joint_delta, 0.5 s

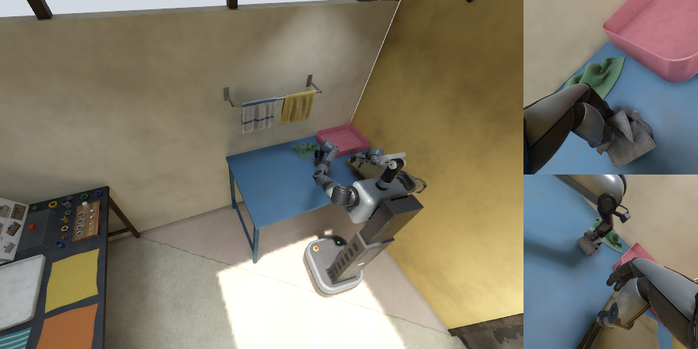R joints 5 60 -14 138 45 -76 31, 484 -224 155, 0 -1 -100, 95 32 -1, 50, tips 17 13 123, 27 80 125, 6 80 125, -16 80 121. L joints 60 7 -48 55 29 -74 53, 697 -26 62, -19 -1 -98, -98 -3 19, 4, tips 16 -30 124, 24 -51 125, 6 -51 126, -13 -49 121. Torso joints 648. Base. Camera -526 925 1469, 62 -21 -75, -28 -96 5

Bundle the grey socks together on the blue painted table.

R500500500499501500500501t500500500i500500500m500499500r500500500 L528474497417522534478496t507457479i498526486m500517491r501501499 B500500500
